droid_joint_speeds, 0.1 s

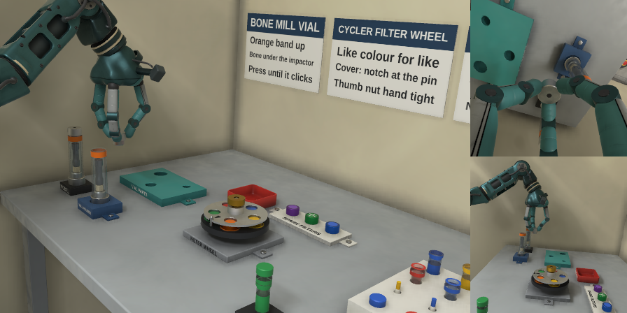R joints 1 18 109 -18 -90 -157, 513 -45 995, 1 0 -100, -86 51 -1, 20, tips 0 -17 151, 16 9 152, -16 10 152. Torso joints 775. Camera -219 -657 1230, 86 43 -28, 46 -89 5

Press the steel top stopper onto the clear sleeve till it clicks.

[-0.04, -0.24, 0.58, -0.03, -0.33, -0.08, 0.79, 0.000, 0.000, 0.000, 0.000, 0.000, 0.000, 0.000, 0.000, 0.000, 0.000]
